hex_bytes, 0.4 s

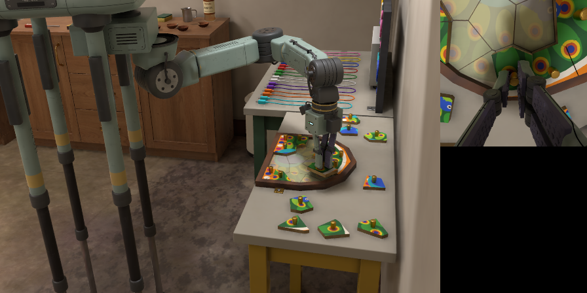R 237 654 1219, 0 100 0, 85 0 52, 10. Base. Camera 707, -2 44 90, 100 5 0

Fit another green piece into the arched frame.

8017FF85380080082BFFF800800800
